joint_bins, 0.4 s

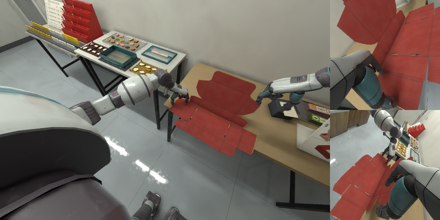R joints 66 43 -40 102 84 -90 -45, 664 -185 283, 6 -12 -99, 3 99 -11, 40, tips 21 16 153, 21 99 154, 8 54 93. L joints 36 42 -30 97 61 -60 -23, 666 243 27, 0 0 -100, -68 74 0, 51, tips 24 -10 154, 21 -108 155, 8 -54 93. Torso joints 533. Base. Camera 137 39 718, 49 30 -82, 52 -85 0

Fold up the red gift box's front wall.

96 147 129 180 96 158 142 86 128 128 128 128 128 128 128 128 128 137 129 119 133 141 120 96 158 125 138 128 129 121 129 128 128 128 128 128 128 128
